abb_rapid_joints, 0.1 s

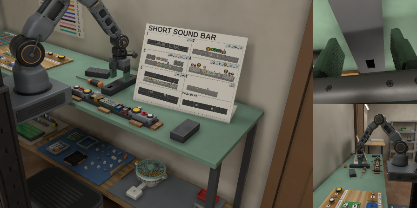R joints 17 34 112 0 35 -21, 464 -127 60, -1 0 -100, 6 -100 0, 71. Torso joints 483. Base. Camera -635 -1152 695, 72 52 -46, 60 -80 4
MoveAbsJ [17.4,34.1,111.6,-0.2,34.5,-20.7], vmax, fine, tool0;
g_MoveTo 70.5;
Set_torso [483.2];
Set_base [0.0,0.0,0.0];

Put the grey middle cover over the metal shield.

MoveAbsJ [17.1,36.3,110.6,-0.2,33.4,-20.5], vmax, fine, tool0;
Set_base [0.1,0.0,0.0];
